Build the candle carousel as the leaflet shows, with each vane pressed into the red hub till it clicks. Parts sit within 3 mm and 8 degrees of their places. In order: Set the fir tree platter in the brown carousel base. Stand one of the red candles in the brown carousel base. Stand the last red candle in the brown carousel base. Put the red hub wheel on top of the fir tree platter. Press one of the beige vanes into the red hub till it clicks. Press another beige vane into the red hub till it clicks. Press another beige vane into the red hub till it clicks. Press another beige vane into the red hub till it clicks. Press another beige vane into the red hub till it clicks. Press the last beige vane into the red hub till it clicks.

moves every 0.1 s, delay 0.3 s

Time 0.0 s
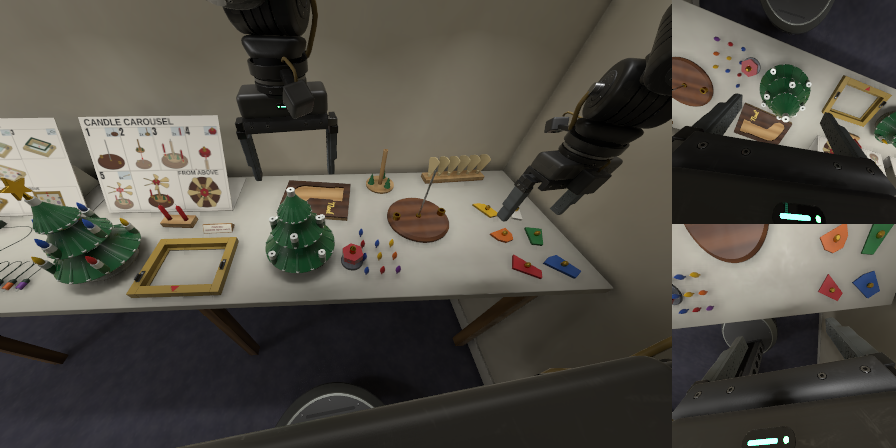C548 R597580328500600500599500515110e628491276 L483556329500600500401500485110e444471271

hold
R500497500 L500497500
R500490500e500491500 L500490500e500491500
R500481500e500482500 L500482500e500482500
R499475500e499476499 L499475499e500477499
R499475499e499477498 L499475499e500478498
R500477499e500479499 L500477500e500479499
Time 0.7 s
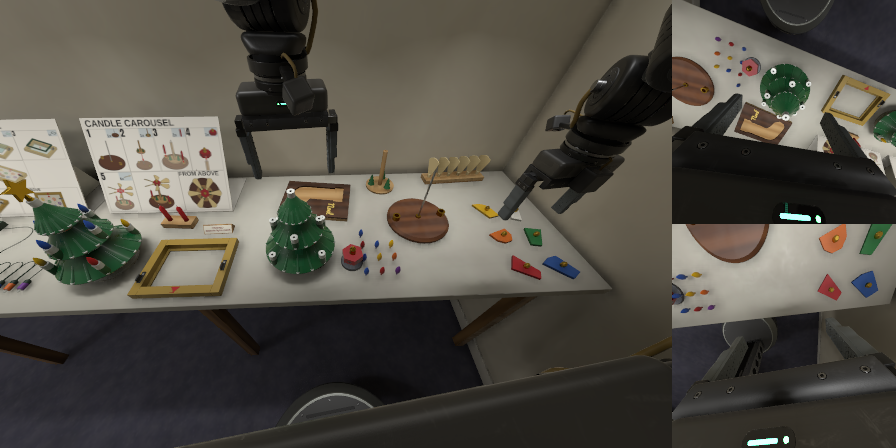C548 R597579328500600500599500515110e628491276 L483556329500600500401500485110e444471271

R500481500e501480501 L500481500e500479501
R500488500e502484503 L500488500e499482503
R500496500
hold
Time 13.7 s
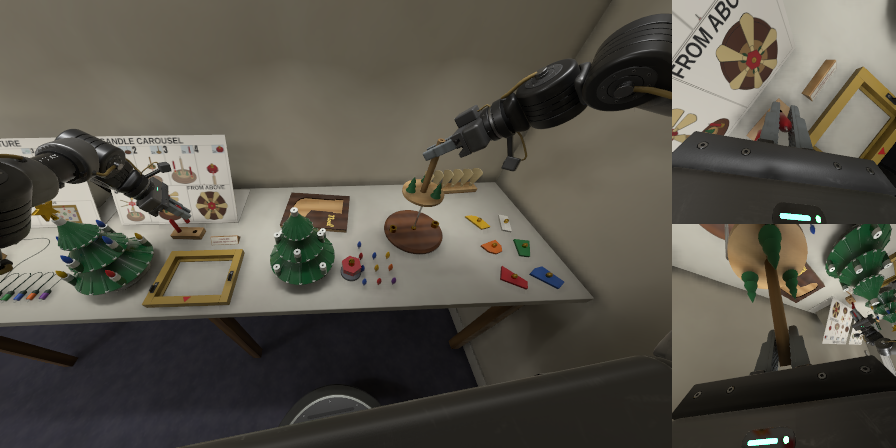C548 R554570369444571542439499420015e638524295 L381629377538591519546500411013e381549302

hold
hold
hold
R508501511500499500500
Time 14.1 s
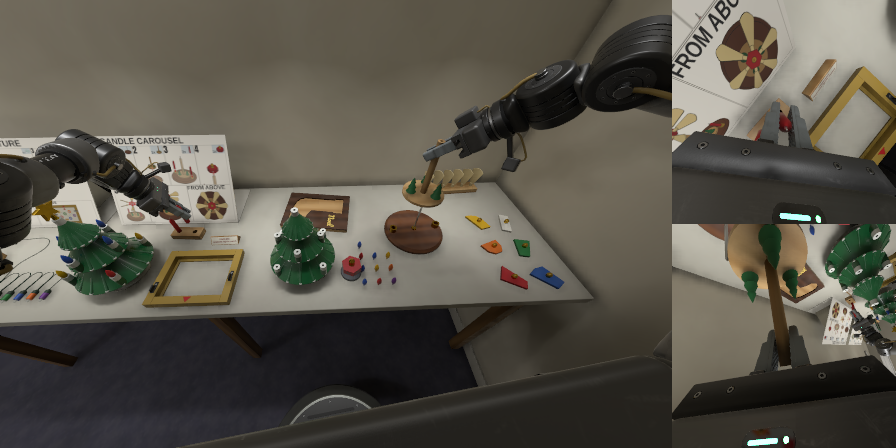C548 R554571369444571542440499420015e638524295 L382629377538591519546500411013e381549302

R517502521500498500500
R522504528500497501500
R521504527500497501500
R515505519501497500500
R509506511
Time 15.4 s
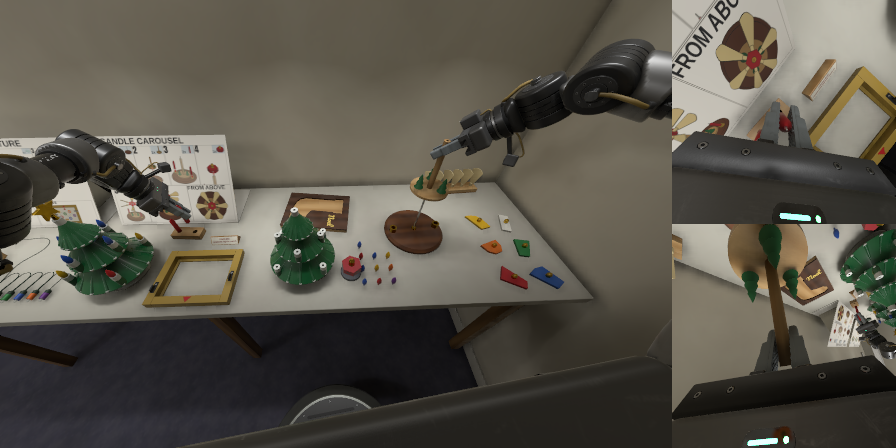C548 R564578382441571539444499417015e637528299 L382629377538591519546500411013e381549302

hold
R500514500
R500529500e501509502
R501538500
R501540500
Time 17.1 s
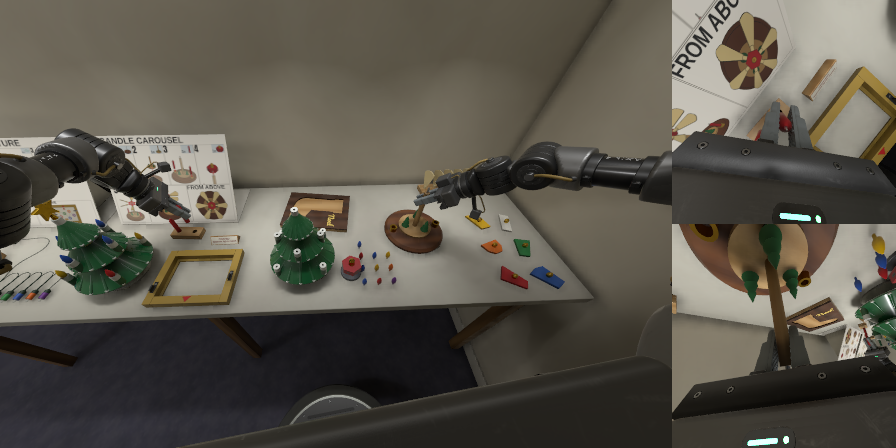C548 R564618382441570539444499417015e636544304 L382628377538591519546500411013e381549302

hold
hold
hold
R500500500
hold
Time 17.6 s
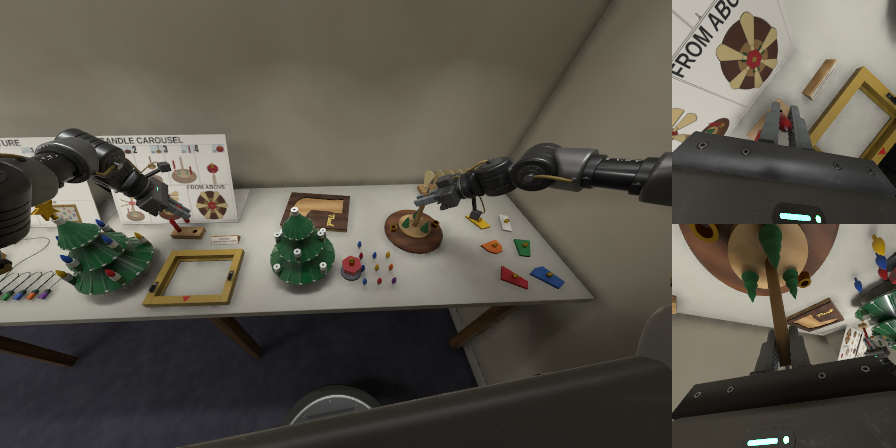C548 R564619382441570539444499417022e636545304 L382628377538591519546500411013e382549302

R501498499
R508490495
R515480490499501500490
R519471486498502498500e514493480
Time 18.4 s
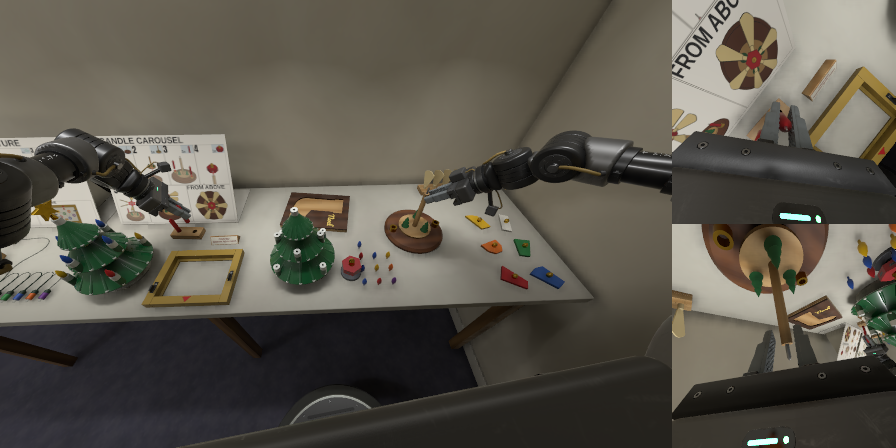C548 R571610377443572539442499418026e640543298 L382628377538591519546500411013e381549302

R497477499490511488500e479471518
R498477499491510489500
R499480498492509490500
R499488499495506494500
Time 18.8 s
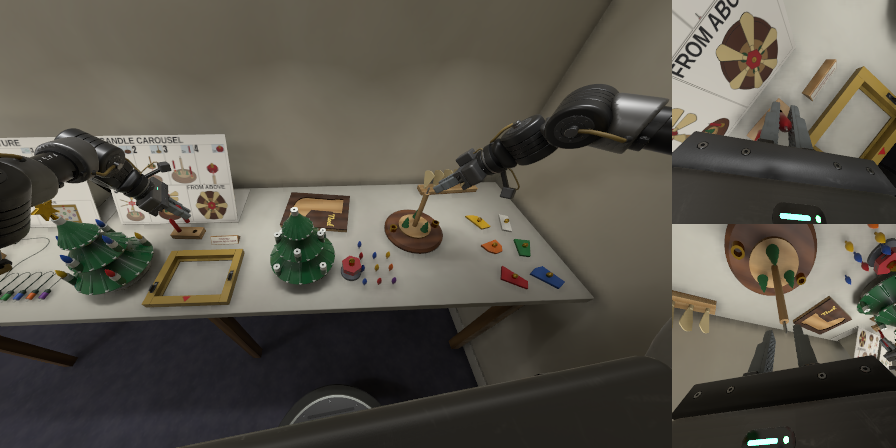C548 R573597375461585536430498428026e636531300 L382628376538591519546500411013e382549302

hold
hold
hold
hold
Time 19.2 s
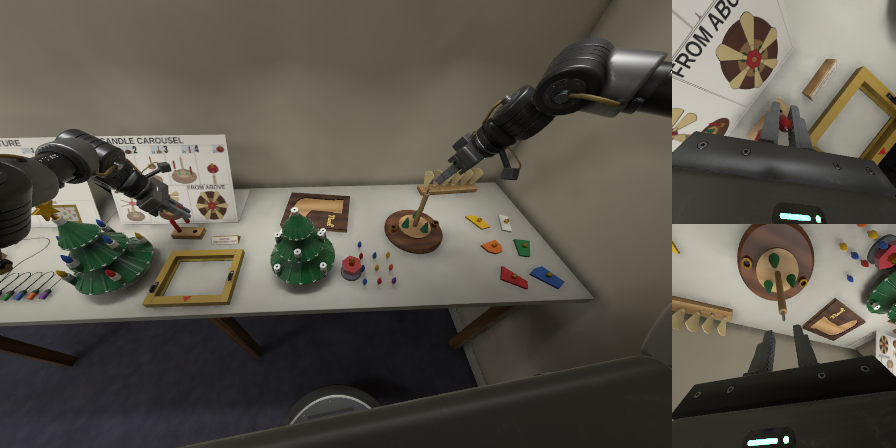C548 R572592375472591532424500435026e631524305 L382629377538591519546500411013e382549302

hold
hold
hold
R494506501
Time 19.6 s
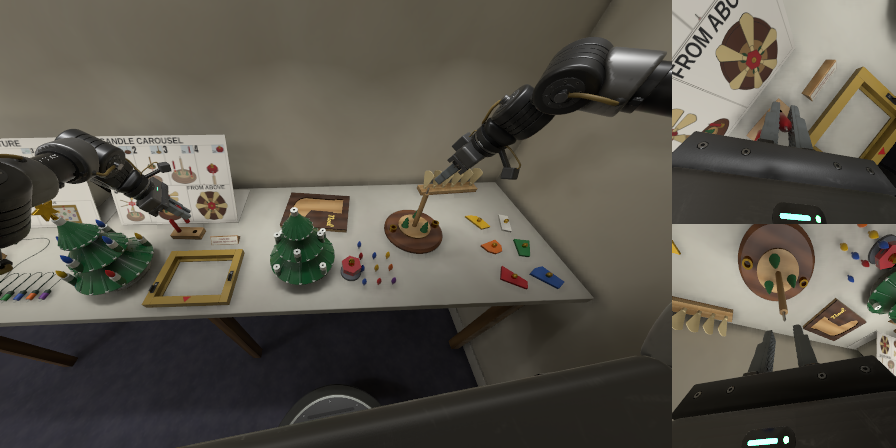C548 R572592375472591532424500435026e630524305 L382629377538591519546500411013e381549302

R488513502
R487520505500499499500
R490524508
R492525509
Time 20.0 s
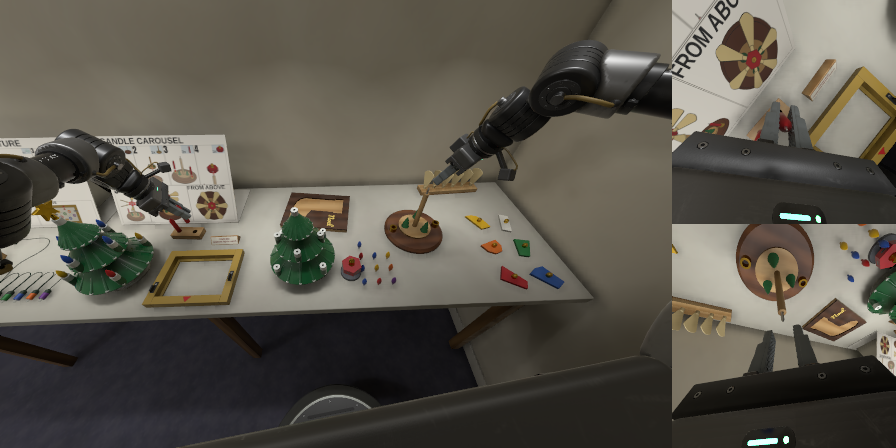C548 R570595375472591532424500435026e629525307 L381628377538591519546500411013e381549303

R493523508
R496514504
R499504501
hold
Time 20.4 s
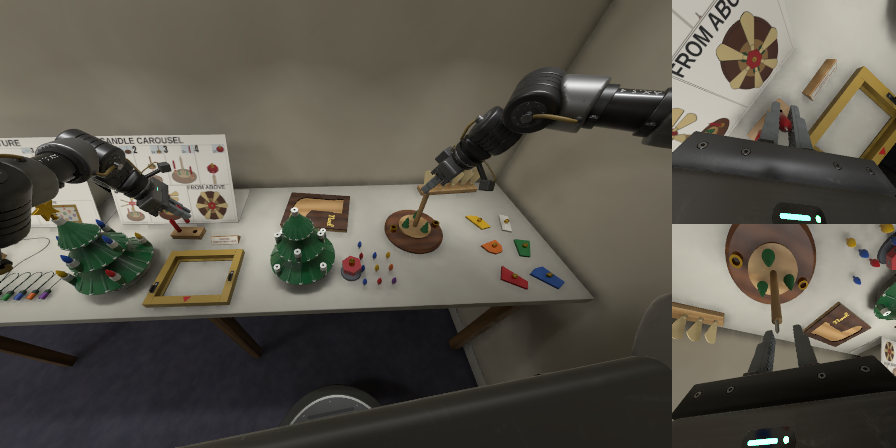C548 R566605379473591532425500434026e625529312 L382629377538591519546500411013e381549302

R500499500500500500474
hold
hold
R500500499
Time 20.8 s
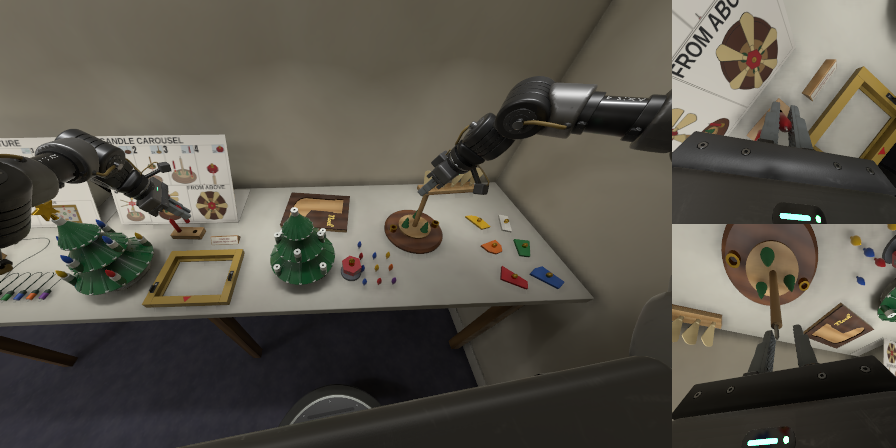C548 R566606379473591532425500434026e625530312 L382628377538591519546500411013e382549302

hold
hold
R500497499500500500500
R500484500
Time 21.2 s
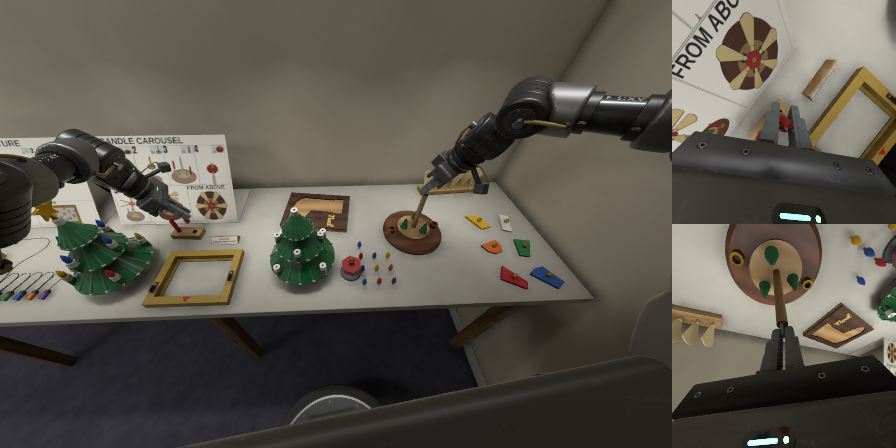C548 R566606379472591531425500434005e625530312 L382629377538591519546500411013e381549302

R498468501e497482496
R491455502e492474497
R483451501e486473500
R469457504e476476508
R457471508e468480515
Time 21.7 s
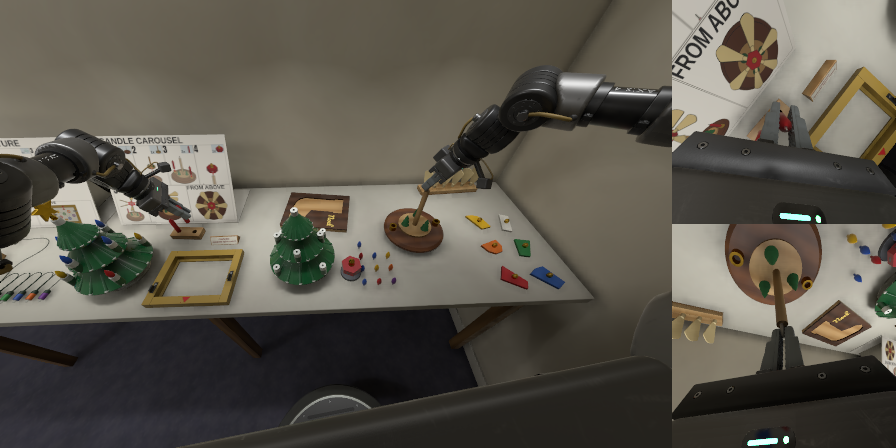C548 R565598379472591531425499434005e623523311 L381628376538591519546500411013e381549302

R452494509e466491520
R454512509e468502521
R465519506e474507518
R477515503500500501500e483507513
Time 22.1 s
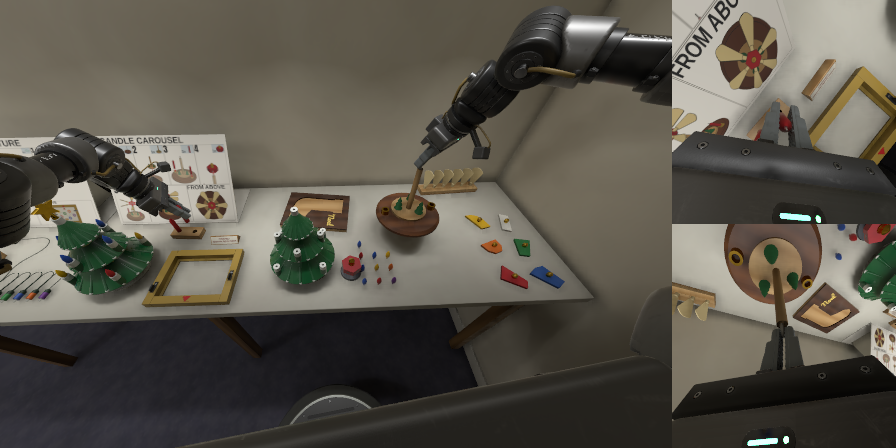C548 R551583382472591531425500434005e611516317 L382628377538591519546500411013e381549302

R488508501e491504507
hold
hold
hold
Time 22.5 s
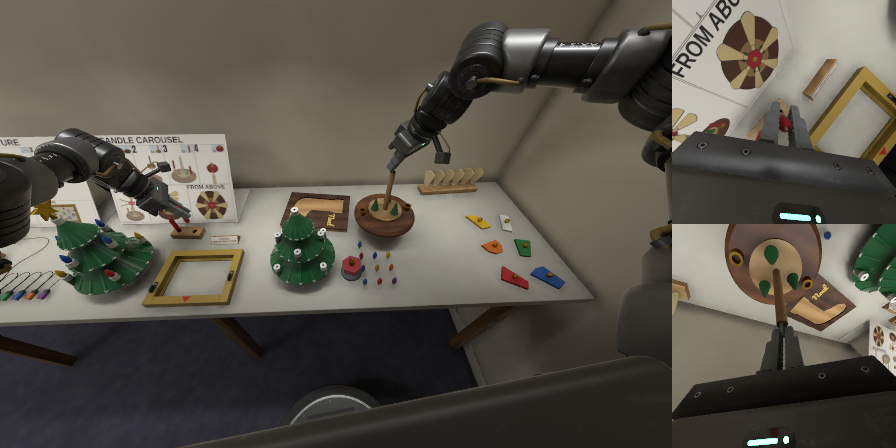C548 R537591384472591531425500434005e603519323 L382629376538591519546500411013e382549302

hold
R501508499501500499500 L510495489
R501519499 L522489477
R500524499501500498500 L529483469
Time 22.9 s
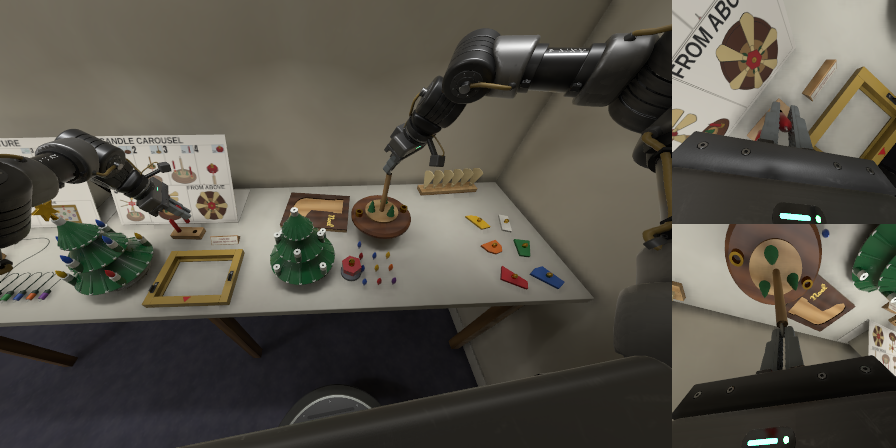C548 R537591385472591531425499434005e603519323 L382629376538591519546500411013e381549302

R500522499 L534481465
R500518499500500499500 L536480463
R501513500 L536481463
R500508500500500500500 L536481464
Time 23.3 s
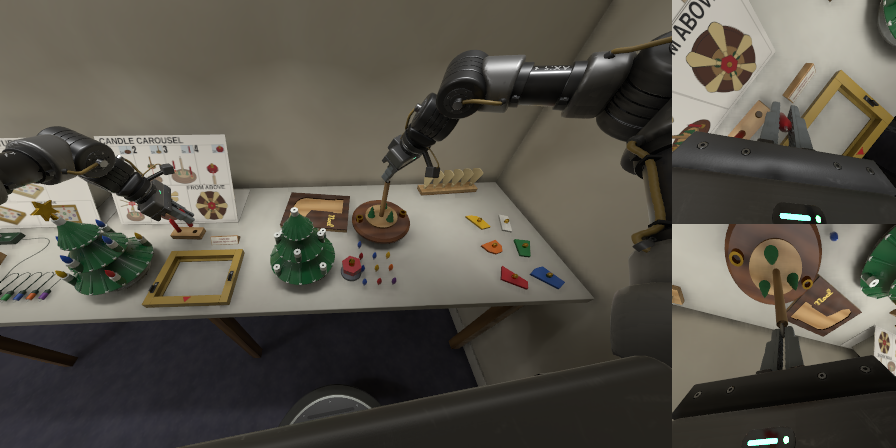C548 R537601385474591533425503434005e602524325 L393623365537591520546500411013e368541290

R500506499 L536482463
L535482464
R500503499500500499521 L533484466
R500503500 L527486472
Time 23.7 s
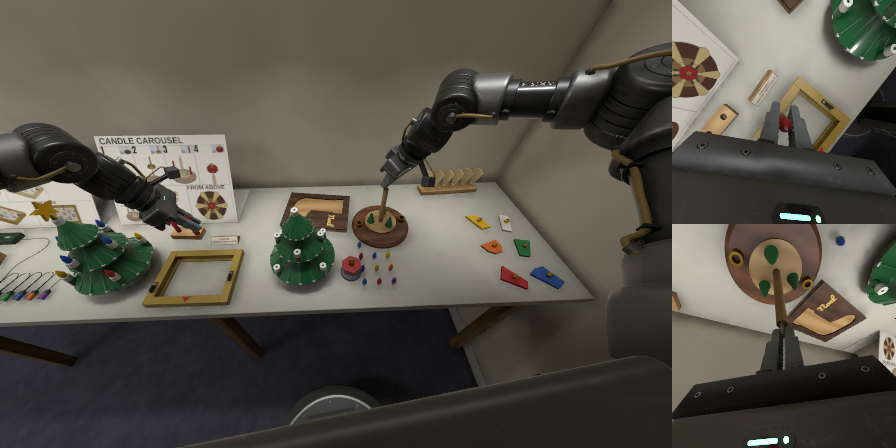C548 R537605385474591533425502434005e602526326 L408615350537591520546501411013e359537279

L521490478
L512494488
hold
hold
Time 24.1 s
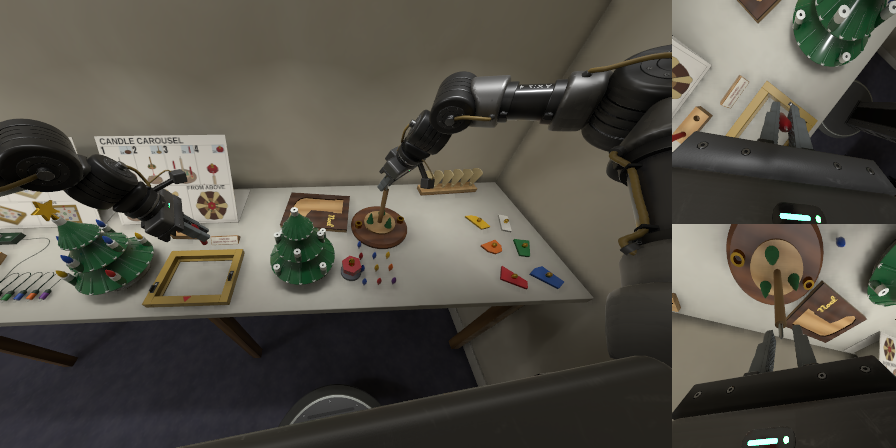C548 R537606385475591533425503434026e602527326 L420609338537591520546500411013e357535275

R501498499 L500501500
R503487495
R508474491
R515463488e515478484 L500499499
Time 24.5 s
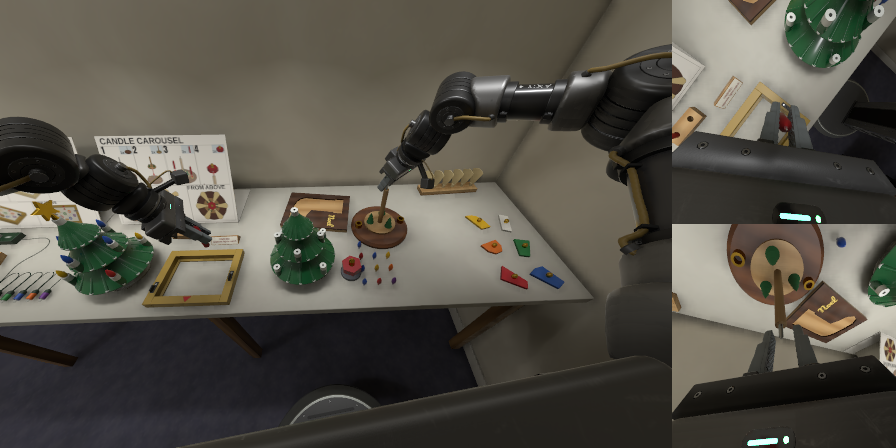C548 R537606385475591533425503434026e602527326 L421609337538591519546500411013e357535275

R522458490e519476480
R531461496e521481479
R537466503e521486480
R540470506
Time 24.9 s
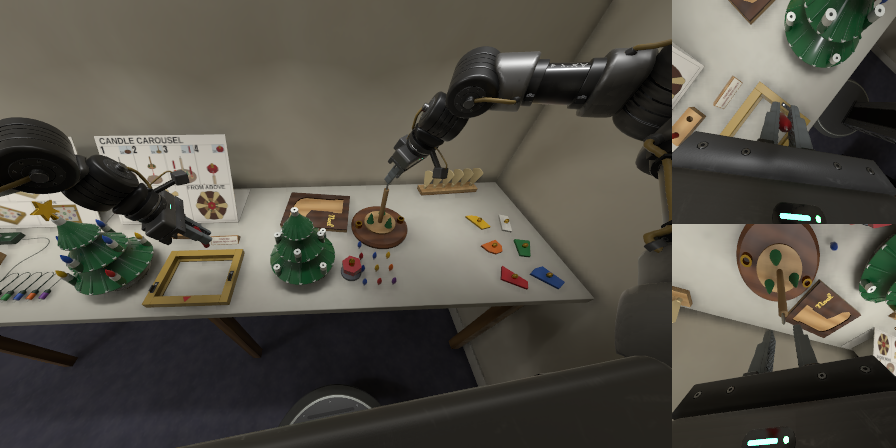C548 R543592381475591533425503434026e608519320 L421609337538591519546500411013e357535276

R540471507
R533476505
R523482503500500500500
R513490502
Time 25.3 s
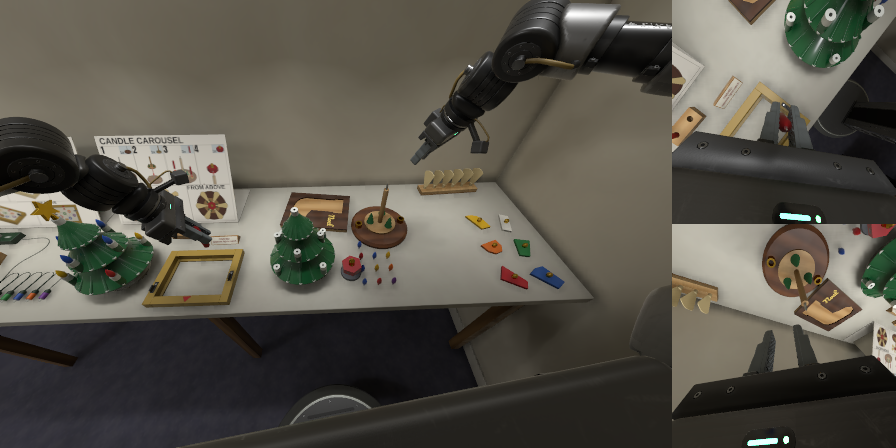C548 R559579383475591533425503434026e616514312 L421609337538591519546500411013e357535275

hold
hold
hold
hold
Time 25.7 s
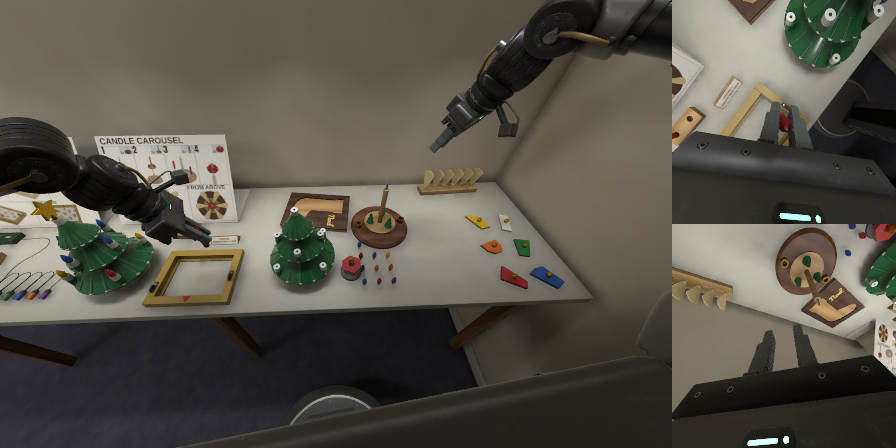C548 R566573384474591533425503434026e618512310 L421609337538591519546500411013e357535275

B501500504
B504500511
B507500521
R498501501 B510500529
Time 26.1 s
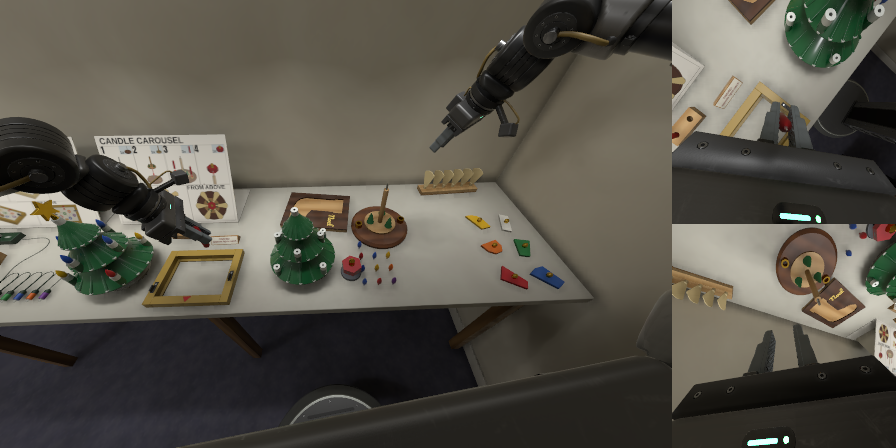C548 R566574384475591533425503434026e618512310 L421609337538591519546500411013e357535276

R497501501 L498501501 B512500537
R498500501 L498500500 B514501545
B516501552
R499499500 L499500499 B519501557
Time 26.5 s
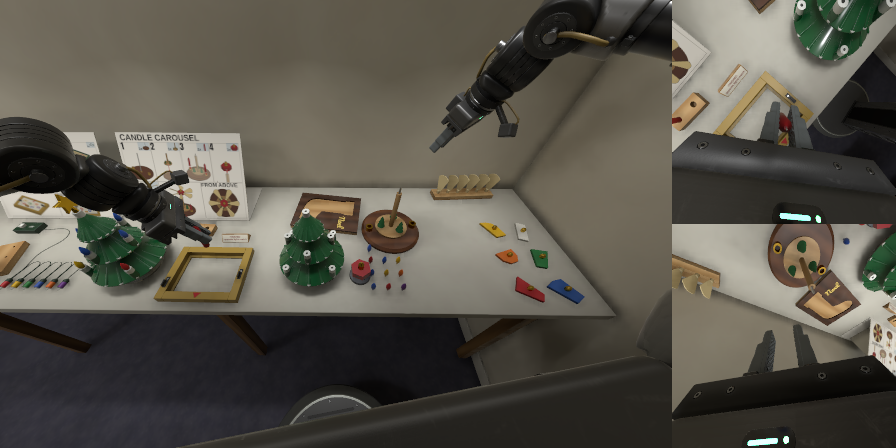C548 R565574384475591533425503434026e618512310 L421609337538591519546500411013e357535275

B521501562
R498500501 B522501568
L499500500 B524502574
B525502577
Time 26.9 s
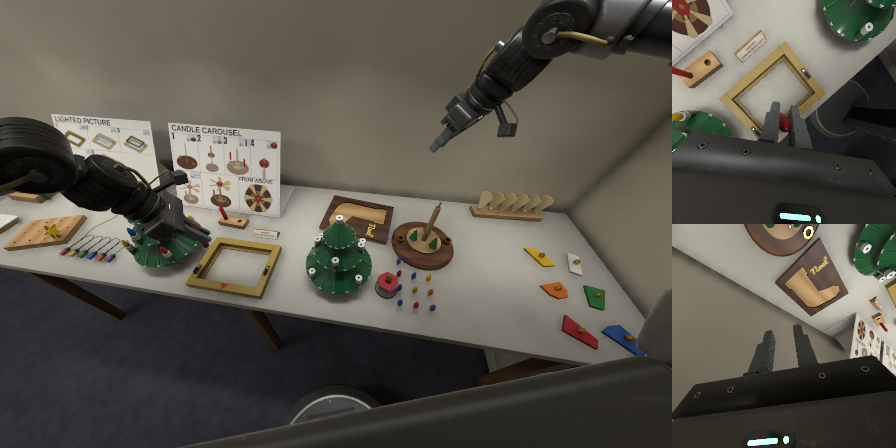C548 R565574384475591533425503434026e618512310 L421609337538591519546500411013e357535275

B527502580
B527502580
R500500500 B527502582
L500500499 B527502585
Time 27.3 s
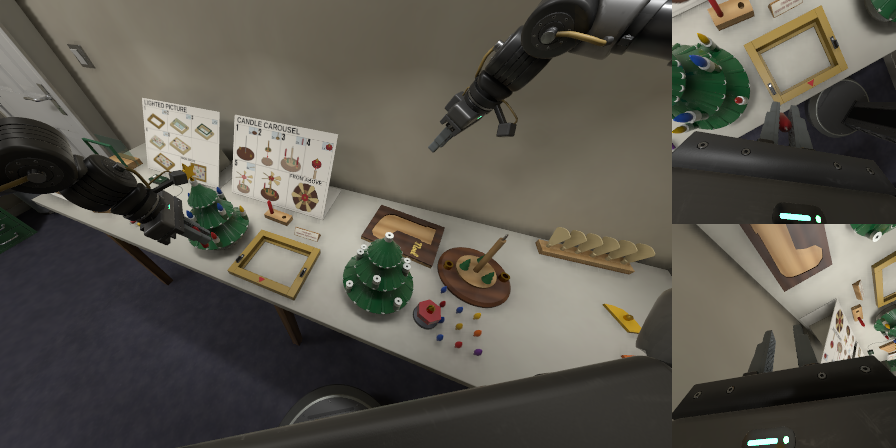C548 R565574384475591533425503434026e618512310 L421609337538591519546500411013e357535275

L499500499500499500500 B528502584
B527502582
B527502581
B525502577
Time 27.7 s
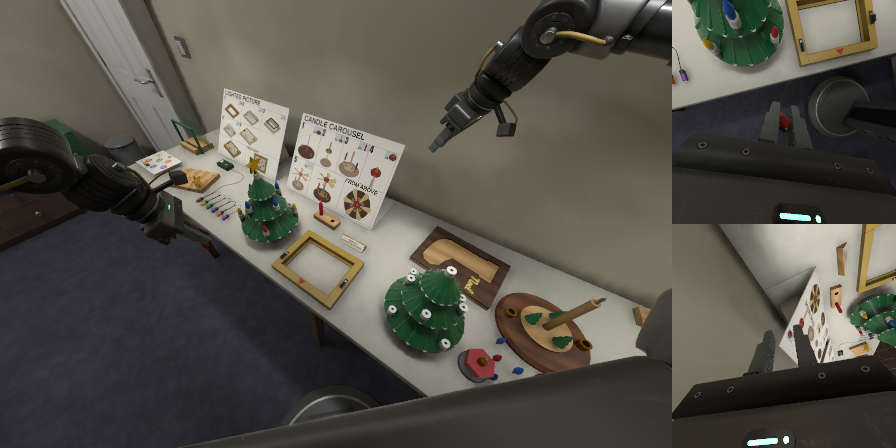C548 R565574384475591533425503434026e617512310 L420609337538591519546500411013e357535275

B524502573
B523502569
B521502562
B519502557
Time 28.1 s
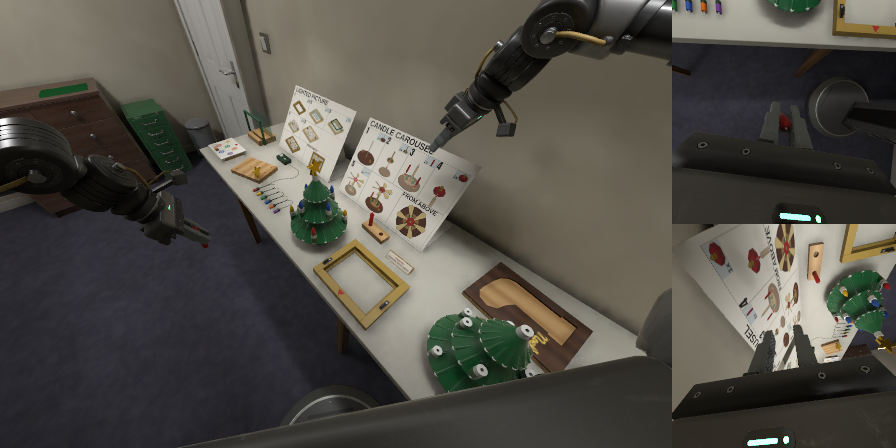C548 R565574384475591533425503434026e618512310 L420609337537591519547500412013e357535275

R501500499 L501500500 B516501549
L502499499 B514501543
B512501536
R502499499 B510501530
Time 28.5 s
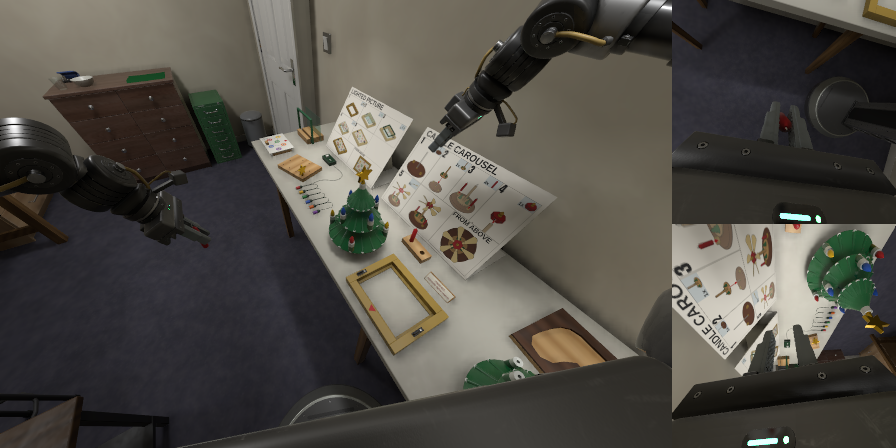C548 R565574384475591533425503434026e618512310 L421609337538591519547500412013e357535275

L500500500500501500500 B507501521
B504501512
R502500498 L502499500 B500501504
B492501501
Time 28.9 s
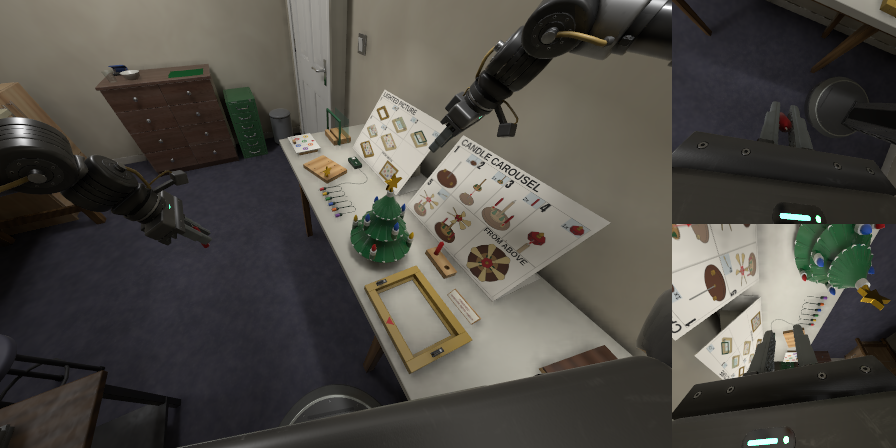C548 R565574384475591533425503434026e619512309 L421609337538591519547500412013e358535276

B481501500
B470501501
B459500503
B450500504
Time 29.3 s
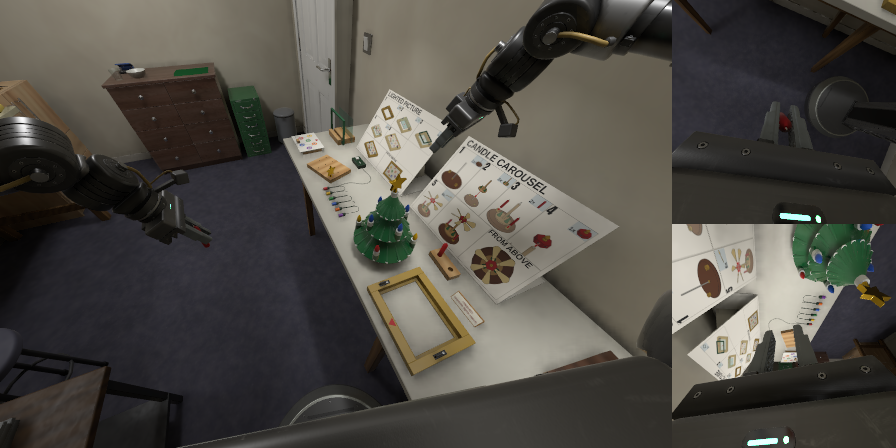C548 R566574383475591532425503434026e618512308 L421609337538591519546499411013e357535274

B443500503
B437500501
B435500500
B433500499
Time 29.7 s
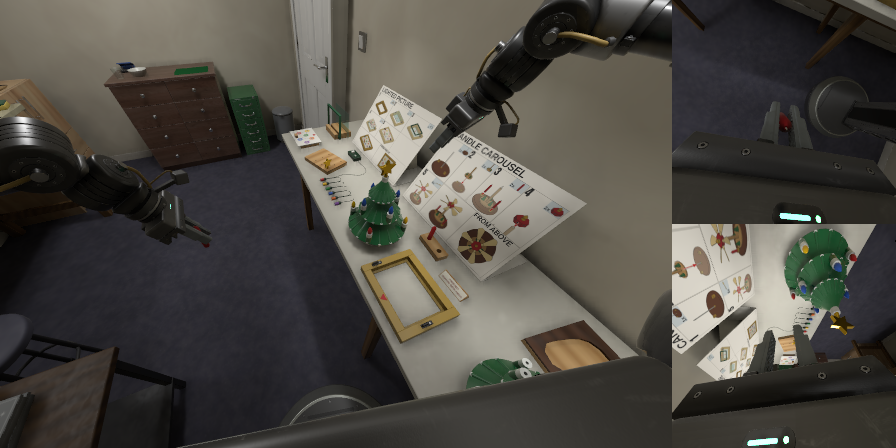C548 R566574384475591533425503434026e619512309 L421609337538591519546499411013e358535275

R500499500 B434500499
B437500500
B443500500
B450499500
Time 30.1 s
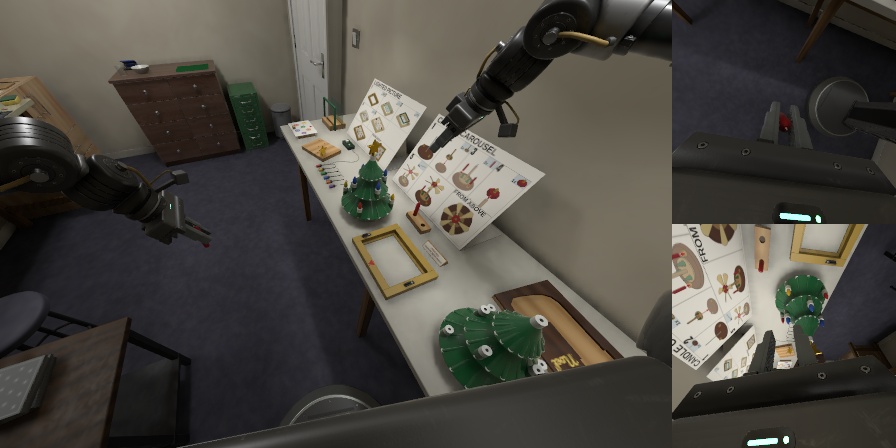C548 R566574384475591533425503434026e618512310 L421609337538591519546500411013e357535276

B460499500
B470499499
B480500498
hold
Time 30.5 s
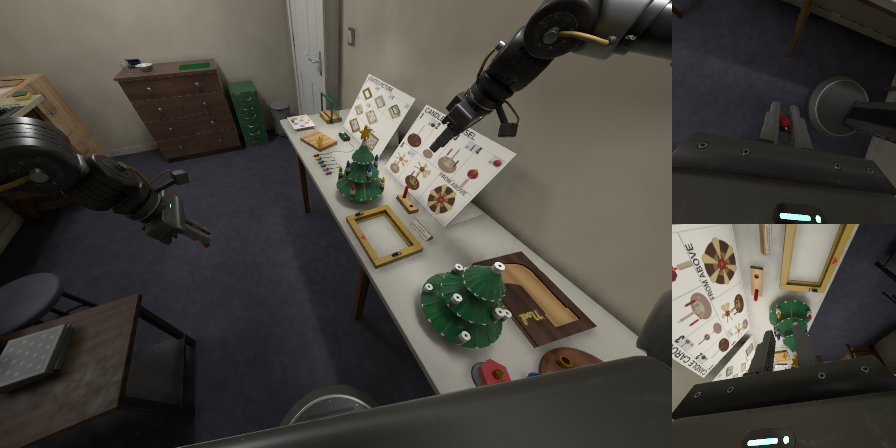C548 R566573384475591533425503434026e618512311 L421608337538591520546500411013e357535276

hold
hold
hold
hold
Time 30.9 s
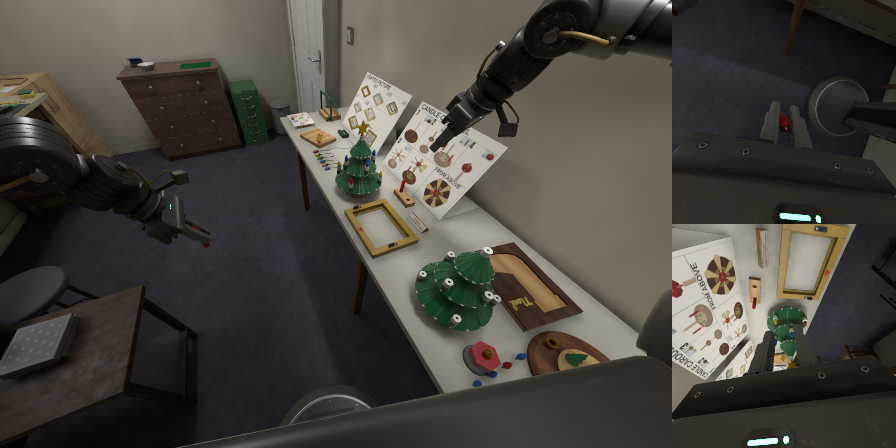C548 R566573384475591533425503434026e618512310 L421608337538591519546500411013e357535276

hold
hold
hold
hold
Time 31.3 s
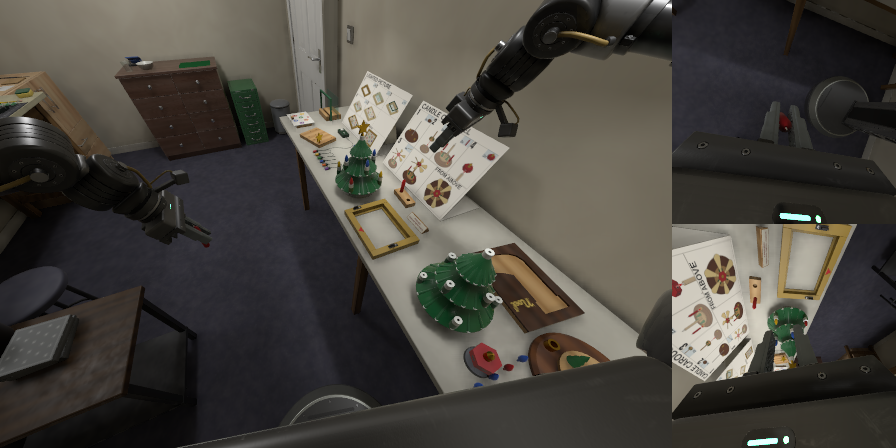C548 R566573384475591533425503434026e618512310 L421608337538591519546500411013e357535276

R501513509502501501508
R503526517504502503500
R504536524505502505500
R505540528505503505500
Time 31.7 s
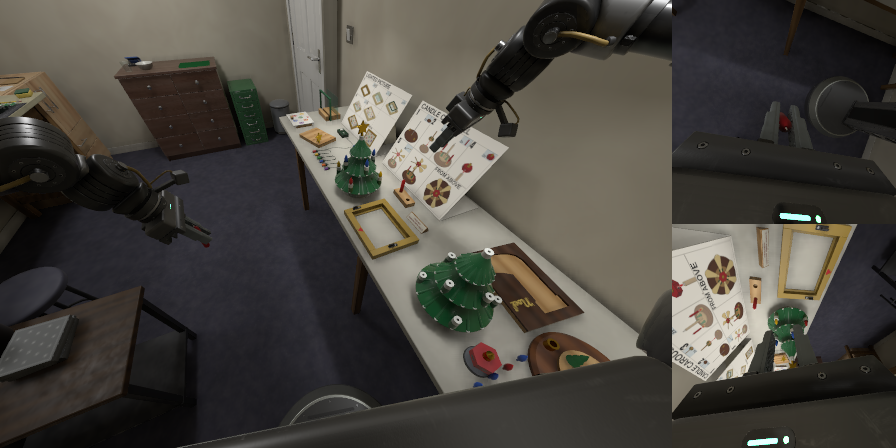C548 R566575385474591534424503435026e619514311 L421609337538591519546500411013e357535276

R505543530506503505500
R504542529506503505500
R504542529506503506500
R505542529507503506500
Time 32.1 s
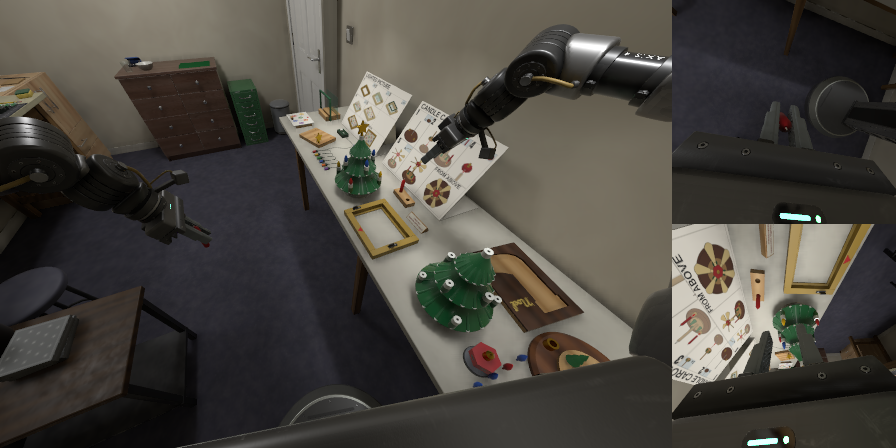C548 R567592396470586541422502437034e620526315 L421609337538591519546500411013e357535275

R505542529507503505500
R505542530507503505500e493530510
R504541529507503506500
R504539527506503505500
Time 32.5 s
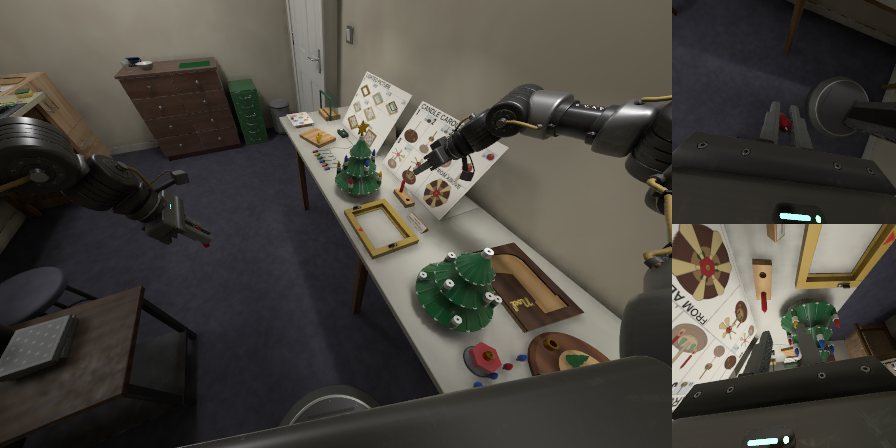C548 R569610409465580549419501441034e619540319 L421609337538591519546500411013e357535276

R504533523505503504500
R502524518504502503500
R501513510503501502500
R500504503
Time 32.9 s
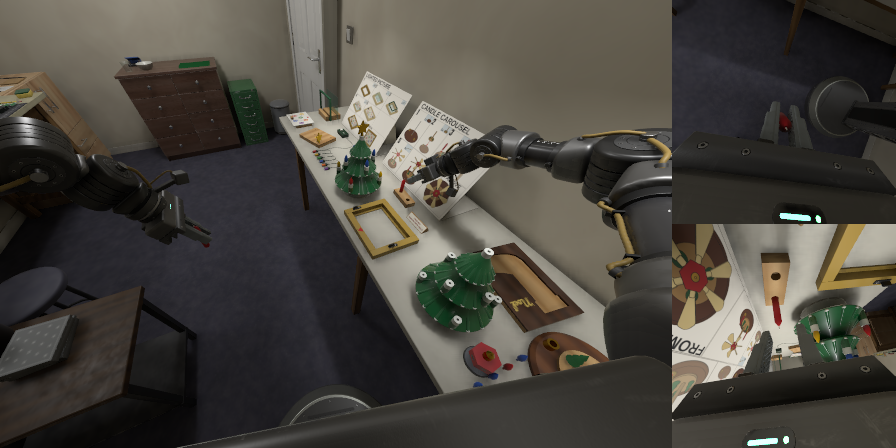C548 R571627420462573557417500444034e615553323 L421609337538591519546500411013e357535275

hold
hold
hold
hold
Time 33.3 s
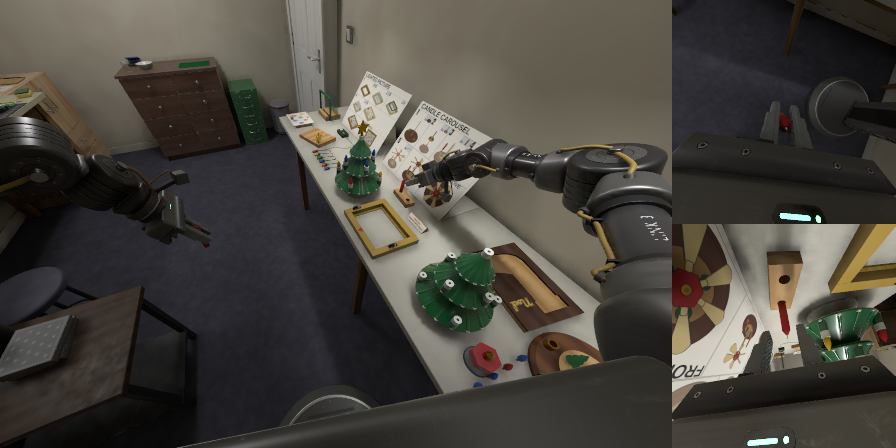C548 R572630422462571559416500445034e613557324 L421609337538591519546500411013e357535276

R494507507 L511488502
R489514513500501501500 L522476503
R487519517 L530468505
R489521518 L534463505
R490520517 L536461505
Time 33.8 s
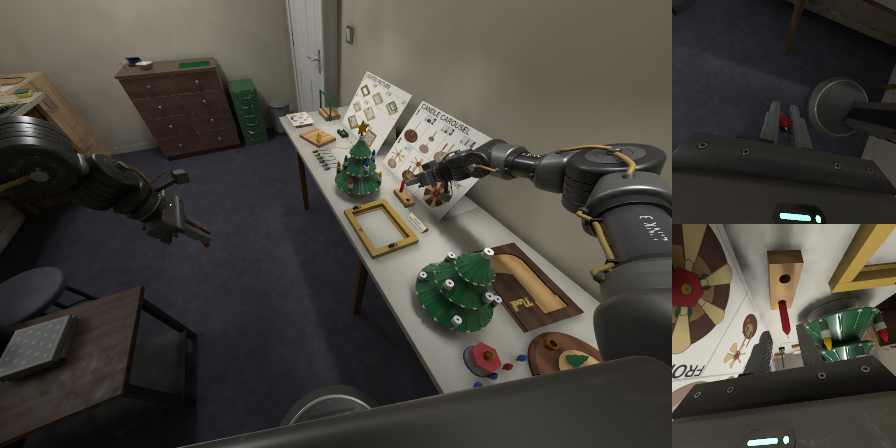C548 R570632424461571559416500445034e609559327 L424605338538591519546500411013e360532278

R491518514 L535461505
R493510509 L534462505
R497503503501500499466 L533464505e526473512
L529469504
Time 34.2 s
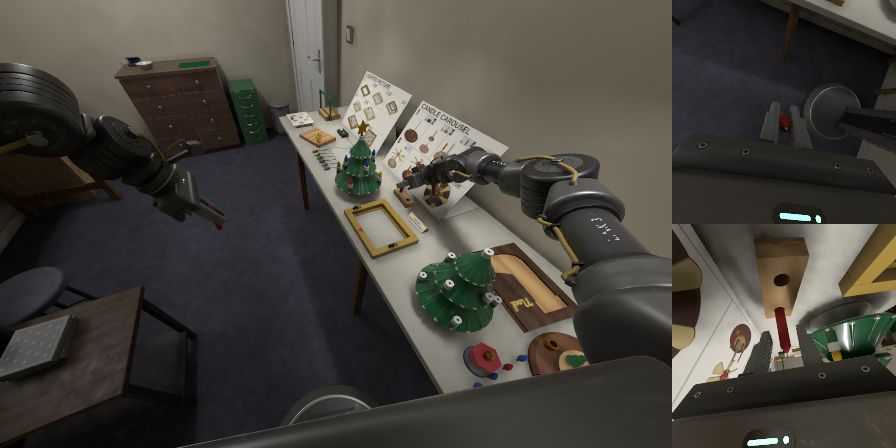C548 R565641431461571559416499446034e596568331 L438590340537591519546500411013e368522284

R501499499500500500500 L523476502
R501500500 L512487501
L503496501
hold
